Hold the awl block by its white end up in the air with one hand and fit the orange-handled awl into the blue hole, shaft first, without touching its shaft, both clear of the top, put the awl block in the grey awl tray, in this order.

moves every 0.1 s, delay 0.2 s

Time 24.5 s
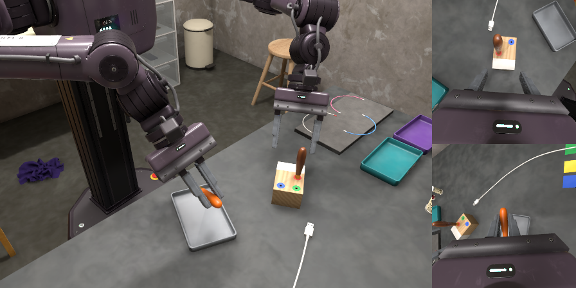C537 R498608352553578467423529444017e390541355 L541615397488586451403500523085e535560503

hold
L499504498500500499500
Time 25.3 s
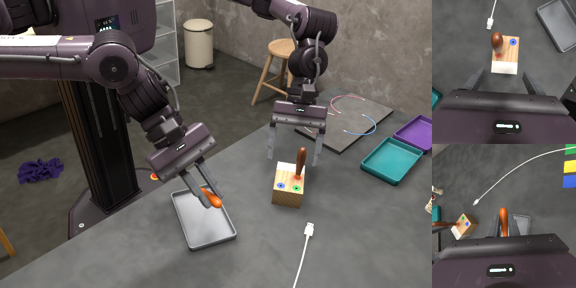C537 R498608352553578467423529444017e390541355 L540623393489587451403500523086e533563499

L498508496
L498506497
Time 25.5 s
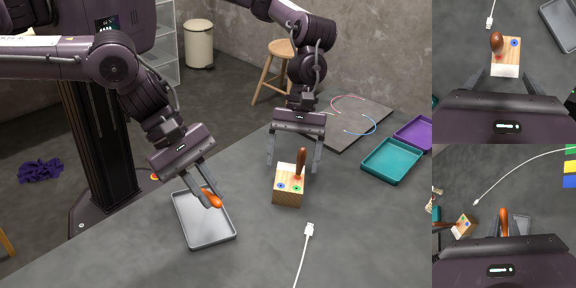C537 R498608352553578467423529444017e390541355 L540625391489587451403500523086e533564498

L498503499
L499501500
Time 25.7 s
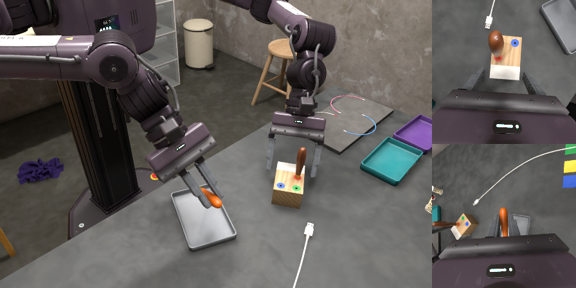C537 R498608352553578467423529444017e390541355 L540627390489587451403500523086e532565497

hold
hold
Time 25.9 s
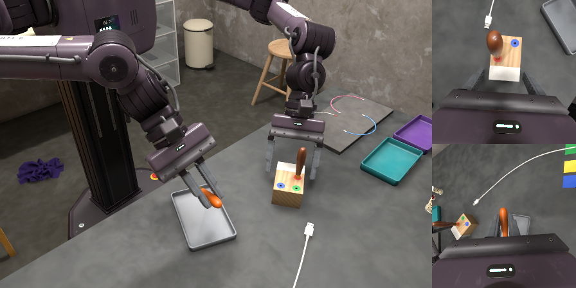C537 R498608352553578467423529444017e390541355 L540627390489587451403500523086e532565497

L499499501500500500460
L499499501500500500460
L500499501500500500460
hold
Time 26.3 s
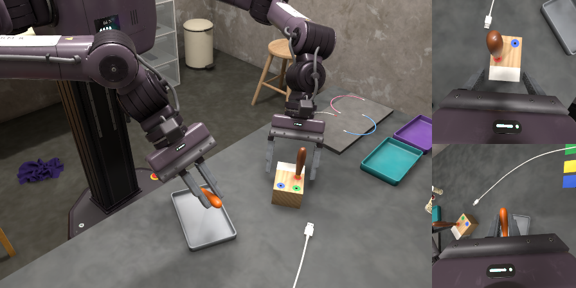C537 R498608352553578467423529444017e390541355 L540627390489587451403500523086e532565497

L499499501500500500460
L499499501500500500460
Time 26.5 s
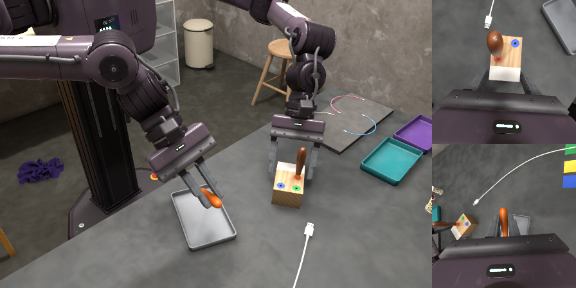C537 R498608352553578467423529444017e390541355 L540627390489587451403500523060e532565496

L499499501500500500490
L499499501500500500490
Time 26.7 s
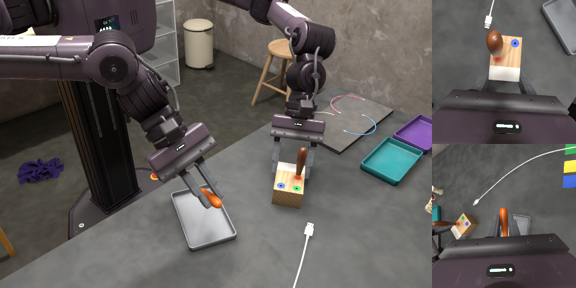C537 R498608352553578467423529444017e390541355 L540627390489587451403500523060e532565496

L499499501500500500490
hold
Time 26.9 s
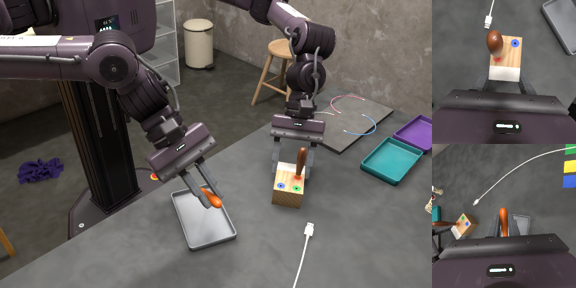C537 R498608352553578467423529444017e390541355 L540627390489587451403500523060e532565496

hold
hold
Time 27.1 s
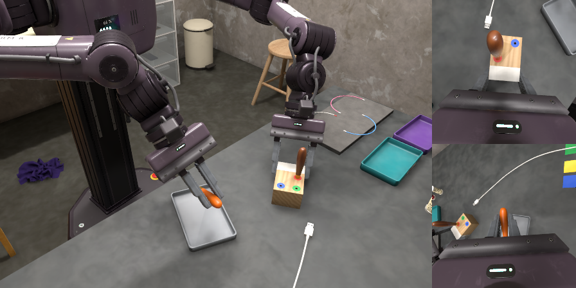C537 R498608352553578467423529444017e390541355 L540627390489587451403500523060e532565496

hold
hold
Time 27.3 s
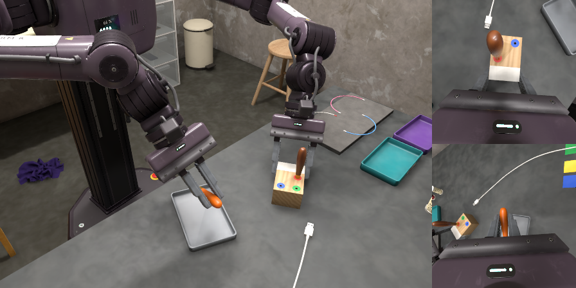C537 R498608352553578467423529444017e390541355 L540627390489587451403500523060e532565496

R500496501499499498500 L499497501
R501492500499499496500 L498494501
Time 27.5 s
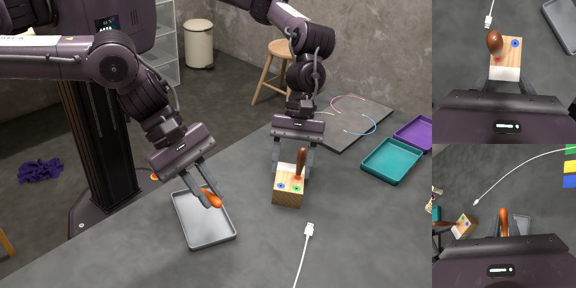C537 R498608352553578467423529444017e390541355 L540627390489587451403500523060e532565496

R501488499498498492500 L496490500
R502483499497496489500 L494487501500499500500
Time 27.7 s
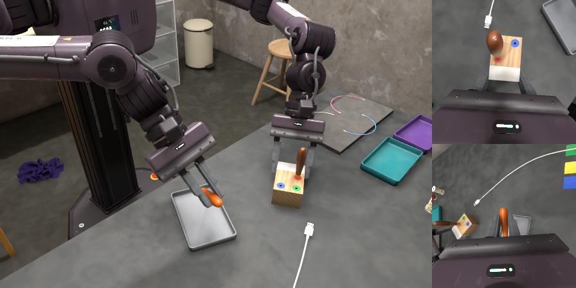C537 R499606352556576467424531443017e388541355 L539627390489587452403500523060e532564496

R502479500497495487500 L491483502
R503475500497494485500 L488481501500498501500
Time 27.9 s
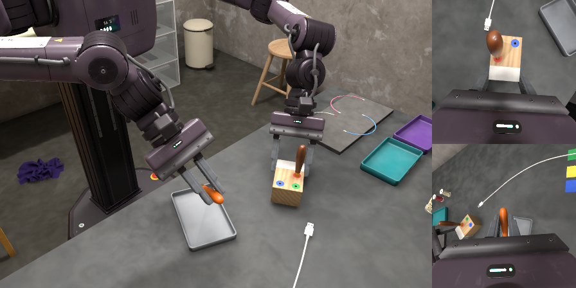C537 R499603351563570467428536440017e383542355 L538624390489587452402500522060e533564496

R504473499496492484500 L485480501501498502500
R504473500495492484500 L483480502501498502500
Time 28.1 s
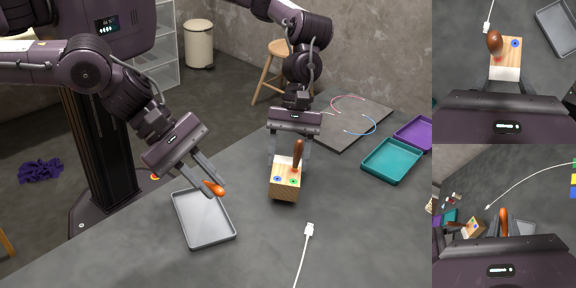C537 R500596351574560469438543435017e377543355 L535619390489587452402499520060e533562497

R504474501495492484500 L481481503501497501500
R504473502495491484500 L480482503501497501500
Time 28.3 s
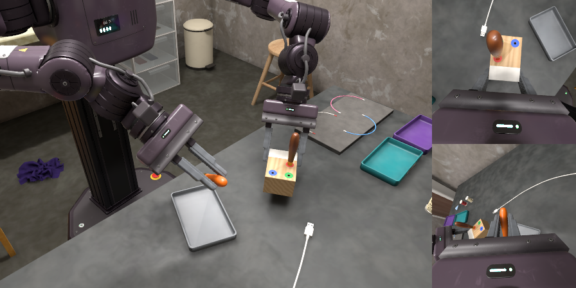C537 R501592351580552471445547431017e370545356 L532616390489587453402498519060e533561496

R503473502495490484500 L479481503501498502500e500491493
R502474502495490484500 L478482503502498502500e501484495
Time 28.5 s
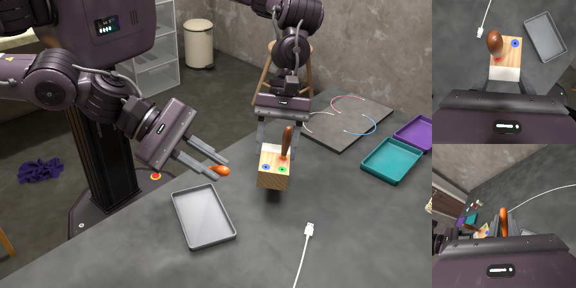C537 R502586351588541475455550426017e366546358 L528612390489588453401497517060e533560496

R502476503495489485500 L476484503501498501500e501483494
R502477504494489486500 L476484503501498502500e501482495
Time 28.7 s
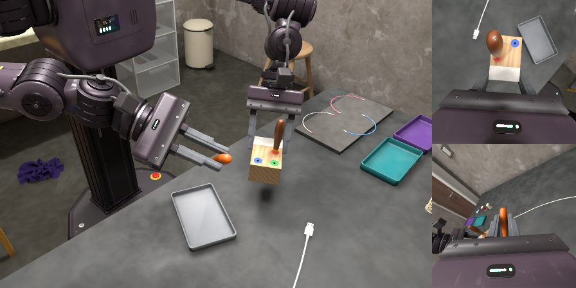C537 R503581351594529481468552421017e362547359 L523608391489588455401495515060e533557495

R502478505494489486500e499502501 L477485502501498502500e500483493
R501479507494488487500 L478485502501498502500e499484493
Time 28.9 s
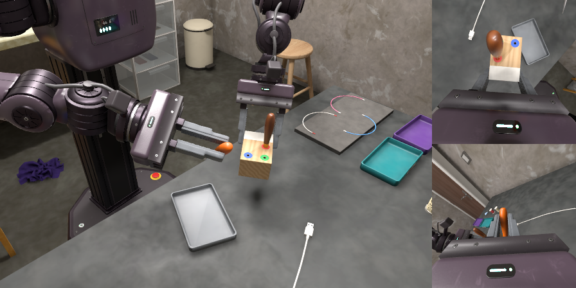C537 R503576352598518488480552417017e360549360 L517605391489589455401494513060e534553495

R501480507494488488500 L478486501501498501500e499483492
R500484508494488488500 L479487501501497501500e497481492
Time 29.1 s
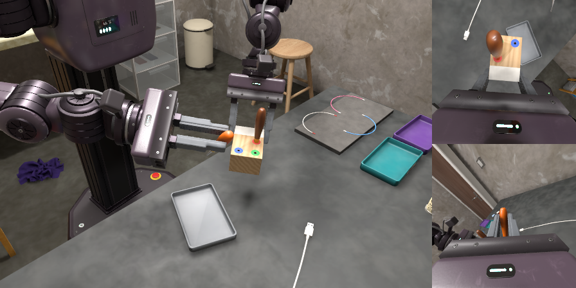C537 R503571353600508497493549413017e360548360 L513602391488589456401493511060e534549493

R499484509493487488500 L480487500501497502500e496481491
R499486509493487489500 L482489499502498502500e495483489
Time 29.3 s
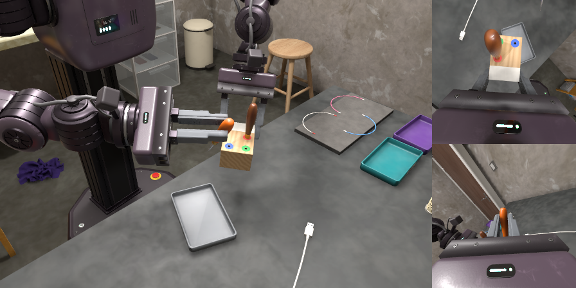C537 R503568354600499506506545411017e360549360 L508599391489589457401492509060e533545492

R499488510493487490500 L485491498501498501500e495482491
R498490511493487490500 L487492497501498501500e494483490
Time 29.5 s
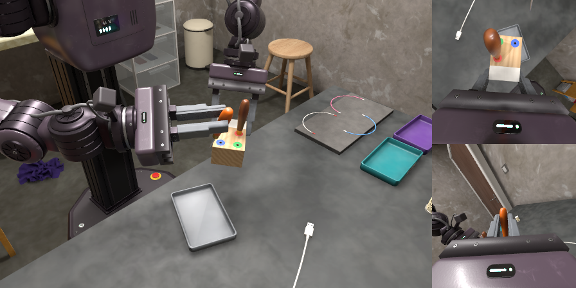C537 R503564356598491516518540410017e362550359 L504597390488590458401490507060e532541490

R497492511493488491500 L490492496501498501500e494489489
R496495510494489493500 L493494496501498501500e495494490
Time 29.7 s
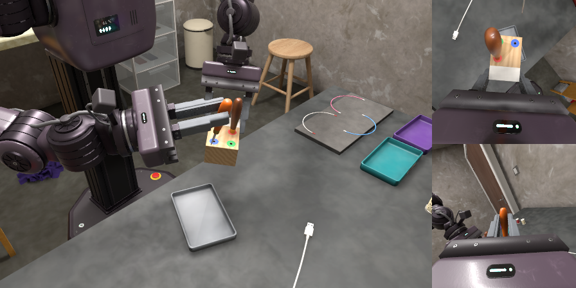C537 R503562358595485526530533411017e364551358 L501596389488590459401490506060e531537488

R497498510495490494500 L495496496501498501500e495495491
R497498509495492495500 L497496495e495493492
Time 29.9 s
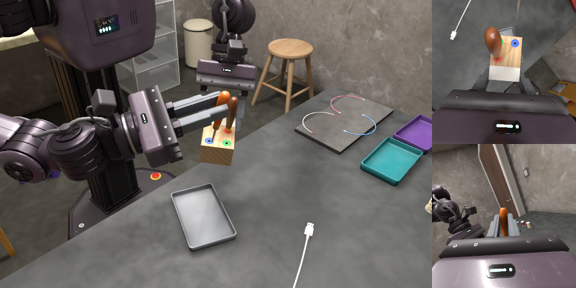C537 R502562360592481535539527412017e366551358 L499595388488591460401489504060e530535486

R497499509496493496500 L499497495500499501500e495494492
R496500509496494497500 L501497495e495492493
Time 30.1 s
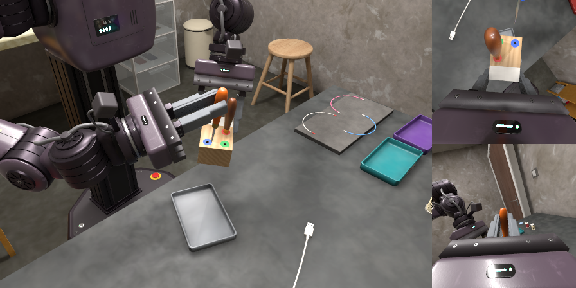C537 R501561361588478542546522414017e368552357 L498594386488591461401488503060e529534484

R497502508 L501498495500499501500
R498501507499498499500 L502498495
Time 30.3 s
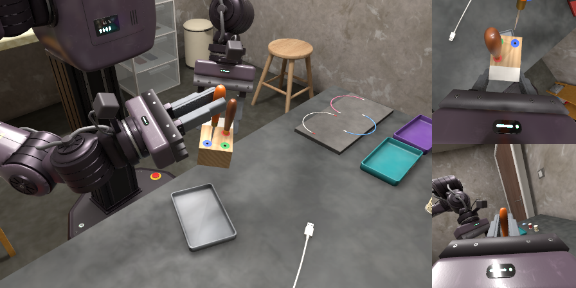C537 R500562363586478546551518416017e369553357 L499594385488591461401487502060e528532483

R499500505
hold
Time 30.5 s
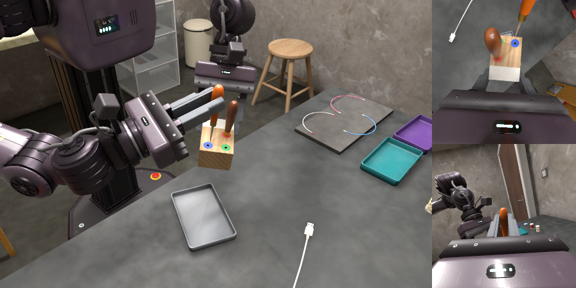C537 R500562364585477548552517416017e369553357 L499594383487591461401487501060e528532482

hold
hold
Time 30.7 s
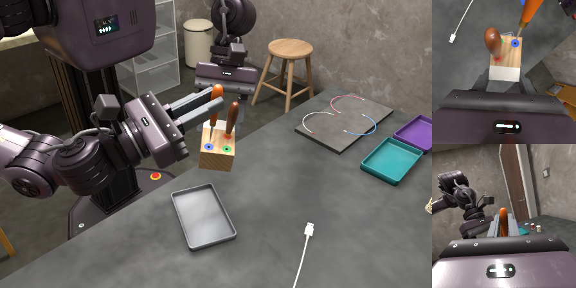C537 R500562364585477548552517416017e370553357 L499594383487591461401487501060e528532482

hold
L500499501
R500499502
L500499502
hold
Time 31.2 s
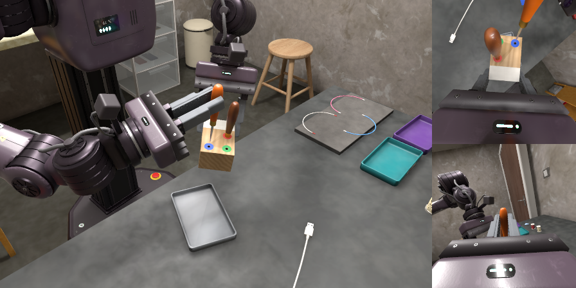C537 R500562364585477548552517416017e370553357 L499594383488591461401487501060e528532482

L500498502
hold
hold
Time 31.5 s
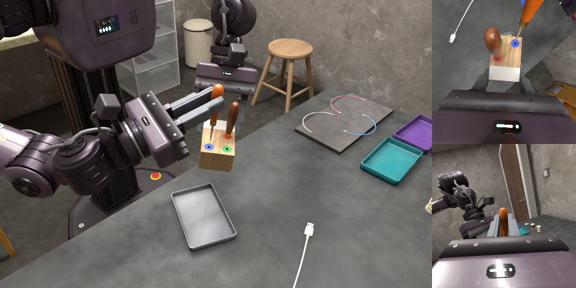C537 R500562365585477548552517416017e370553357 L499594383487591461401487501060e528532482

R499501502
R498504503499500500500
R498505503
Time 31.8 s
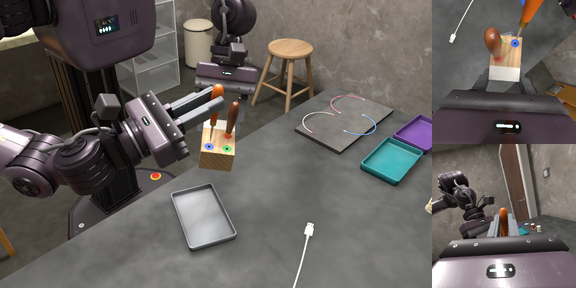C537 R500563365585477548552517416017e369553357 L499594383487591461401487501060e528532482

R499504502
R500504502
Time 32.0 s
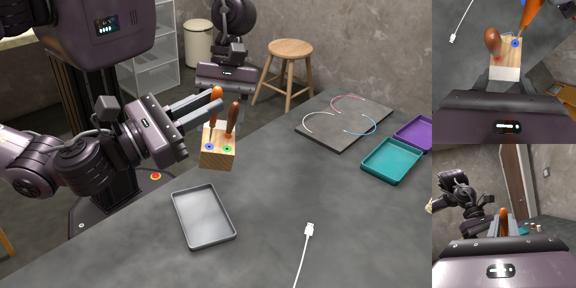C537 R500564365585477548552516416017e369553357 L499594383487591461401487501060e528532482

R499504502
R499504502
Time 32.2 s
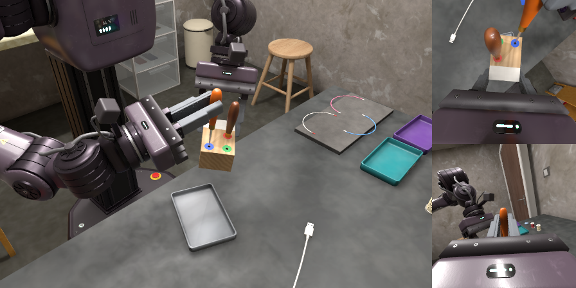C537 R500565365585477548552517416017e370554357 L499594383488591461401487501060e528532482

R499504502
R499504503
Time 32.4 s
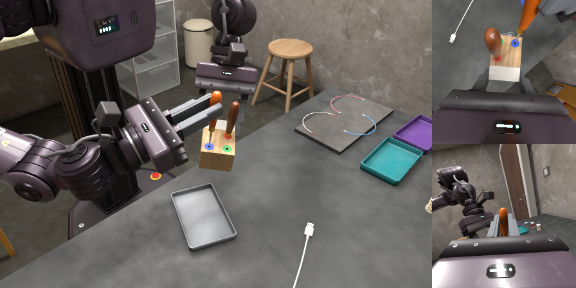C537 R499566365585478548552517416017e370554357 L499594383487591461401487501060e528532482

R499505503
R499505503
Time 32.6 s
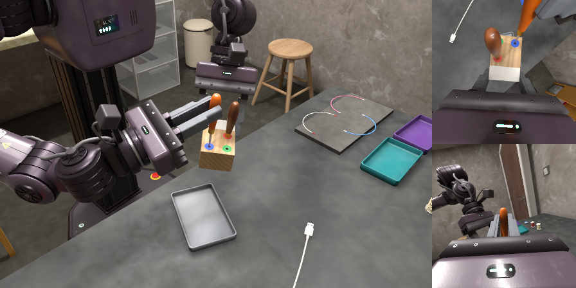C537 R499567365585477548552517416017e370554357 L499594383488591461401487501060e528532482

R499505502
R499504502
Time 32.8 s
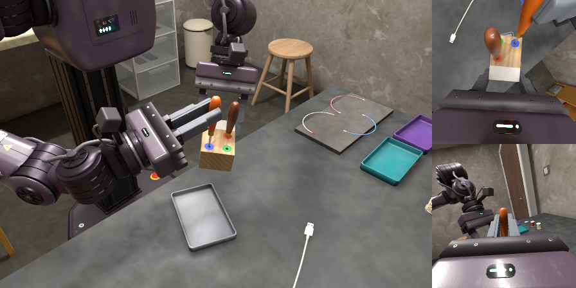C537 R499569365585477548552517416017e370555357 L499594383487591461401487501060e528532482

R499504503
R499505503
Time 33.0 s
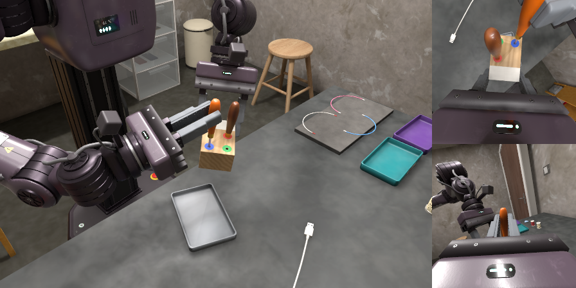C537 R499570365585477548552517416017e370555357 L499594383487591461401487501060e528532482

R499505502
R499505502
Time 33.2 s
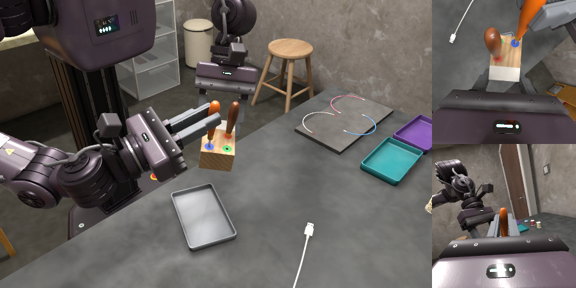C537 R499571366585477548552516416017e370556357 L499594383487591461401487501060e528532482

R499504502
R499504503
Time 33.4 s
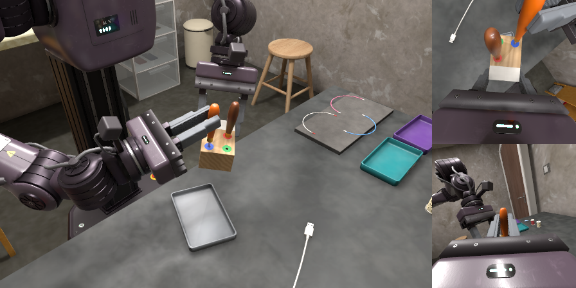C537 R499572366585477548552517416017e370556357 L499594383487591461401487501060e528532482

R499504503
R499505502
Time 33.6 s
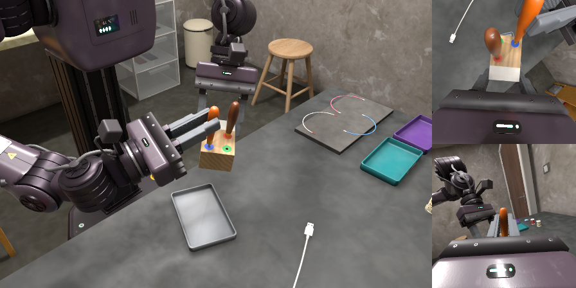C537 R498573366585477548552517416017e370556357 L499594383487591461401487501060e528532482

R499505502
hold
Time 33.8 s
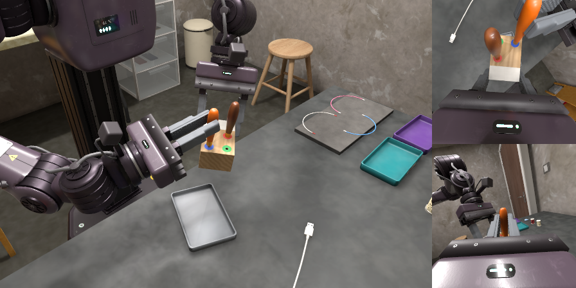C537 R498575366585477548552517416017e371557357 L499594383487591461401487501060e528532482

hold
hold
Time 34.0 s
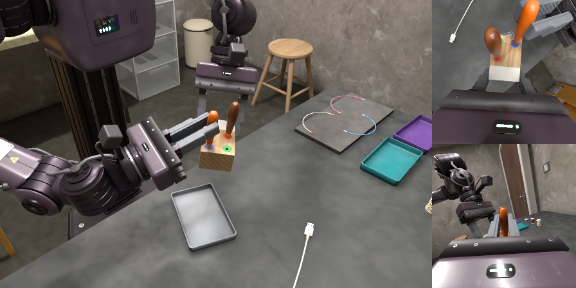C537 R498575366585477548552517416017e371557357 L499594383488591461401487501060e528532482

R500500502500500500516
hold
hold
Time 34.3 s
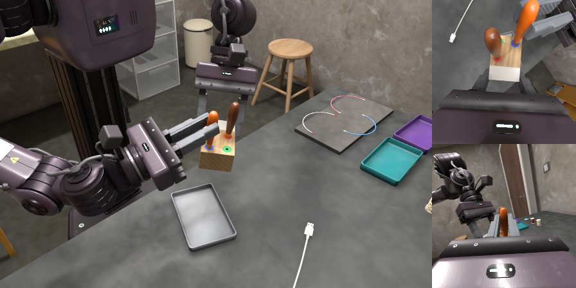C537 R498575366585477548552516416017e371557357 L500594383488591461401487501060e528532482

hold
hold
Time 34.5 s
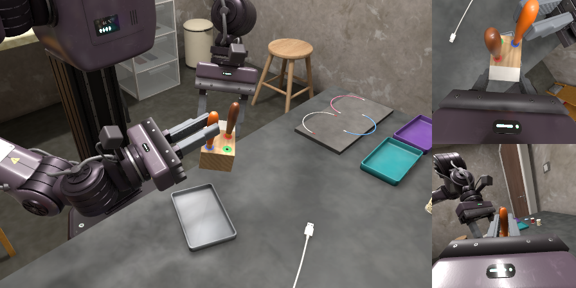C537 R498576366585477548552517416032e371557357 L499594383488591461401487501060e528531482

hold
R498499501
R494500499
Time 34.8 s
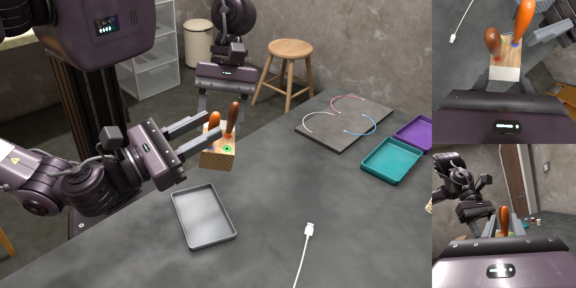C537 R498576366585477548552517416033e371557357 L499594383488591461401487501060e528532482

R489501496499500501500 L499499501
R483502493499501502500 L498500500499499499500
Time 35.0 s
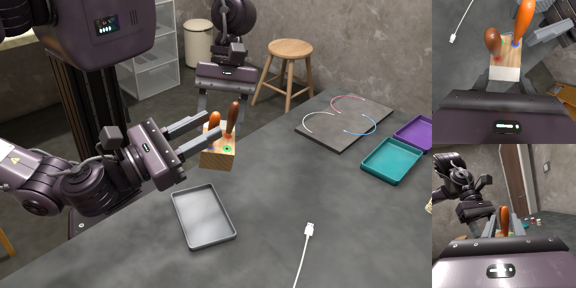C537 R498576366585477548552517416033e370557357 L499594383487591461401487501060e528532482

R480503491498502505500 L496502497499497499500
R482503491496504510500 L492506493498495498500
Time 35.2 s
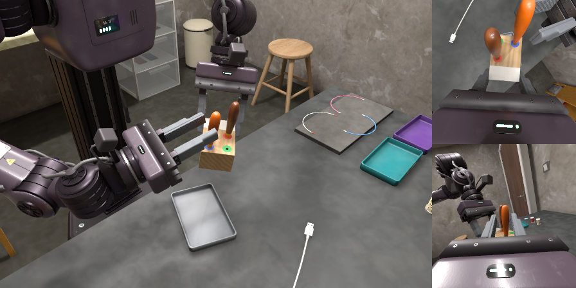C537 R495576364585478548552517416033e367556358 L499594383488591461401487501060e528532482

R484502493494505513500 L489511490497493496500
R486501494493505515500 L488515489497492496500
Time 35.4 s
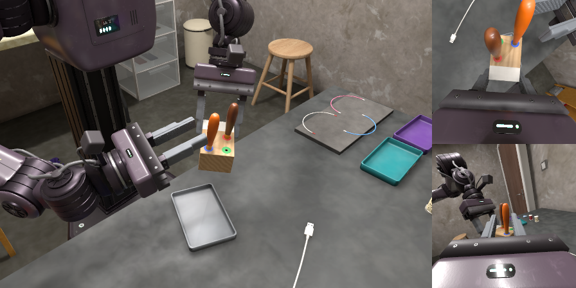C537 R490578361588486546548518414033e361553360 L498596381491591460401489497060e527532480

R487500495493505515500 L488518489497492496500
R488499496493505515500 L489521489497491496500
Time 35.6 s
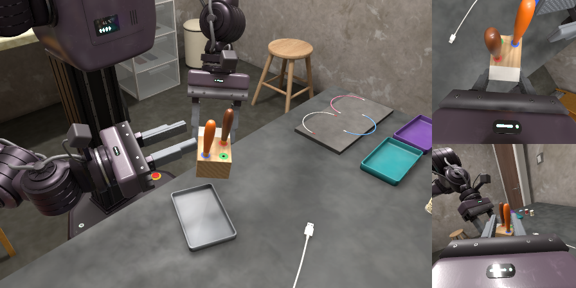C537 R487578360590495543543518412033e355550362 L496598379495591458401491492060e525534476

R489498497493505516500 L490523490497491497500
R490496498493505516500 L492524492496492497500
